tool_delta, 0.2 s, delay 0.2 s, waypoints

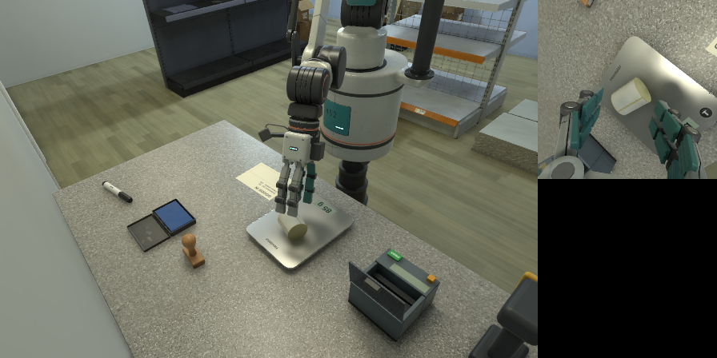R 24 521 573, -14 93 -33, 43 36 83, 78. Camera 625, -4 62 78, 100 7 0

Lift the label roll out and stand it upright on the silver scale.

R509499504498470540501
